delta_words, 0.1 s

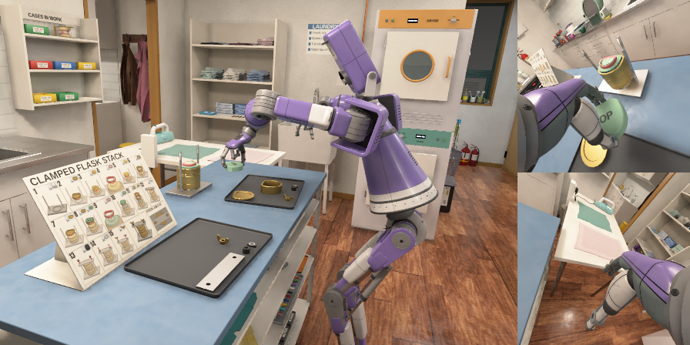R 281 368 2076, -2 100 -1, -68 -1 73, 96, tips 15 -9 124, 24 103 125, 6 103 125, -10 40 66. L -92 411 1547, 0 100 0, 87 0 48, 70, tips 15 -4 125, 24 -89 125, 7 -90 125, -10 -42 56. Base. Camera 536, 1 28 96, 100 -4 0

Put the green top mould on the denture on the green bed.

R right 0t500500500i500500500m500500500r500500500 L left 20 up 14 near 10 cw 15 close 15t501466496i498518500m499516498r500500500 B500500500
